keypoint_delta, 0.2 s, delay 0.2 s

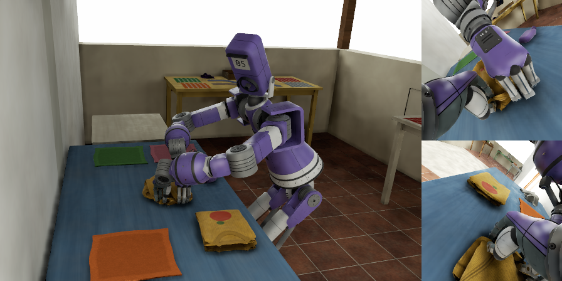R -75 747 1410, -1 100 2, 27 3 -96, 0, tips 17 44 119, 21 59 123, 4 61 123, -13 63 122. L -157 743 1379, -3 100 7, 27 8 -96, 2, tips 16 -45 119, 21 -60 123, 4 -63 123, -12 -64 122. Base. Camera 1560, 1 32 95, 100 -5 0

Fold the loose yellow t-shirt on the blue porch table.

R500504503501499496498499504t501512495i500488497m500494499r500494500 L499503502499500503501501495t502488496i500511497m500506499r500505500
